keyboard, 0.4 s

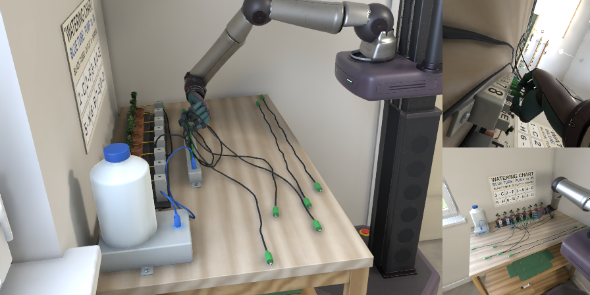R -136 578 1311, -57 33 -75, 79 -1 -61, 1, tips 17 35 105, 18 58 107, 7 45 63, -10 43 55, -22 42 51. Base. Camera 1493, -2 44 90, 100 5 0

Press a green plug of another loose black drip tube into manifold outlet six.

> x1 thumb 0 3 -2 index 0 -2 -1
